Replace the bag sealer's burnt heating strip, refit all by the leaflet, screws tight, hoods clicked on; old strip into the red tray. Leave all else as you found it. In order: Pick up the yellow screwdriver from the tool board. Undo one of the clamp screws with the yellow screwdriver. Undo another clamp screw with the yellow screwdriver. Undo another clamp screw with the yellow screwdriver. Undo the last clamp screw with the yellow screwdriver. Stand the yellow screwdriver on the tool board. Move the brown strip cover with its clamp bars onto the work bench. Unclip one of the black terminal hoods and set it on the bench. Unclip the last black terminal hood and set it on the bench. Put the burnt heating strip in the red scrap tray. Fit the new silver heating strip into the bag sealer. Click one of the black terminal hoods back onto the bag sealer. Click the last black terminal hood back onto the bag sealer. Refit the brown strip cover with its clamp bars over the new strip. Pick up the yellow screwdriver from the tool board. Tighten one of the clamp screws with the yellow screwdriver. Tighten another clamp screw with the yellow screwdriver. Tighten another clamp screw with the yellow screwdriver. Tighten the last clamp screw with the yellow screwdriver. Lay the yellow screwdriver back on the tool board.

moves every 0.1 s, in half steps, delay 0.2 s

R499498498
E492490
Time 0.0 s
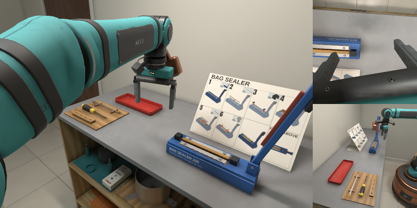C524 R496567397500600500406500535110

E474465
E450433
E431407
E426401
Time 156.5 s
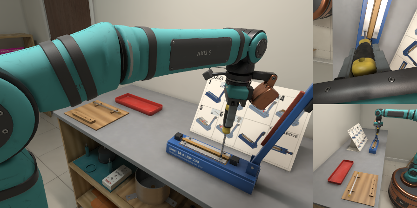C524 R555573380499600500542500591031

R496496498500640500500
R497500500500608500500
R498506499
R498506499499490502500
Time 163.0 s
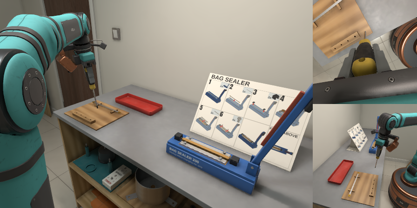C524 R420566456509599508560501420031

R415530548503494500500
R446554529503496500500
R470574515
R488572506
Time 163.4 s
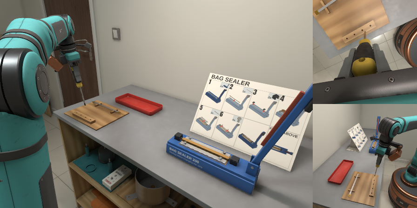C524 R405569464510599509563500422031

R496558499
R500532497
hold
hold
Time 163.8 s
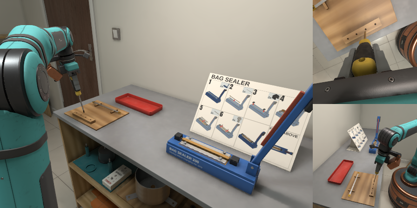C524 R403582466510599509564501423031

R501498498
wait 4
R504496495
hold
hold
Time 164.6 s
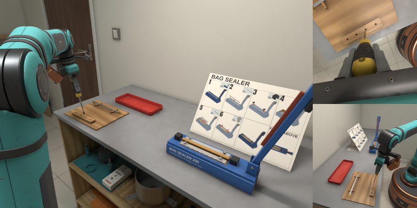C524 R403582466510599509564501423031

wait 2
R501500498
R504506498
R506514499
R506518499
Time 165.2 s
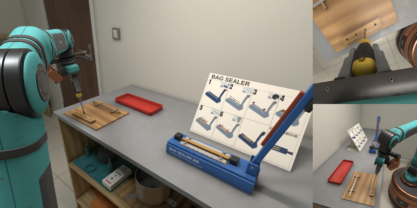C524 R403582466510599509564501423031

R506522499
R506522499
R504520498
R503518500
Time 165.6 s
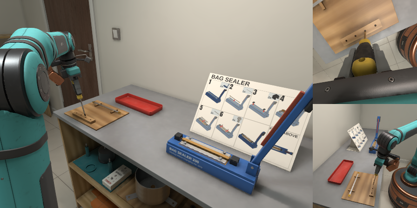C524 R404586466510599509564501423031

R501514498
R501510498
hold
hold
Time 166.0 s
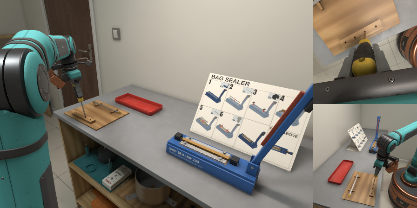C524 R404589466510599509564501423031

hold
R501498498500500500527
hold
hold
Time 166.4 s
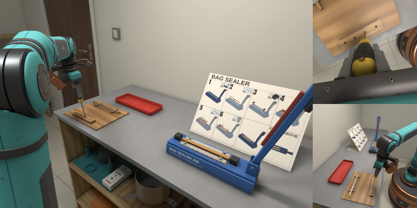C524 R404590466510599509564501423040

hold
R501494496
R499484494
R498466493
R494436492
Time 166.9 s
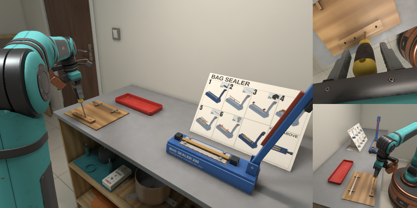C524 R404590466510599509564501423058

R493412489
R498400483500502500500
R511406478500506500500
R537434468500512503500
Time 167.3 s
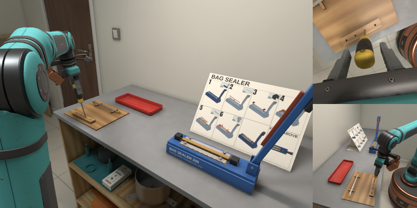C524 R403580465510599509564501423058

R565466460500518503500
R596496448501526506500
R620512439501532506500
R631520432501536506500
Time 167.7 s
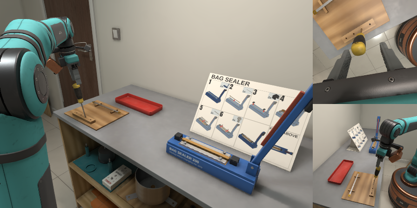C524 R409571461509599508558501419058

R635524430500536504480
R636526431500536504500
R638526431500536504500
R638526430500538504500
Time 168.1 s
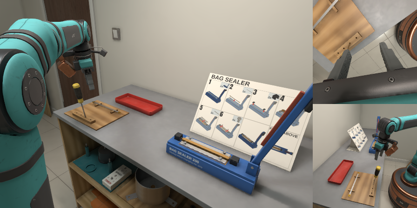C524 R430574450507599507541503409039

R639526429501538504500
R637526429499538504500
R636524431500536502500
R637526431500538502500
